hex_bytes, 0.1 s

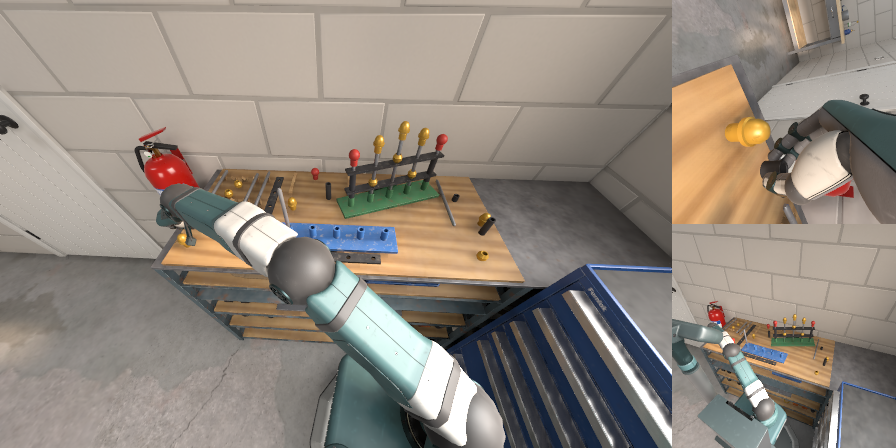R -456 528 458, 0 86 50, -100 0 1, 12, tips 15 32 124, 24 57 126, 6 60 125. Base. Head 13 49. Camera 595, 0 75 66, 100 0 0

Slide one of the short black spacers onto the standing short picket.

78873676A8137FD821FFC800800800800800800800800800800800800800800
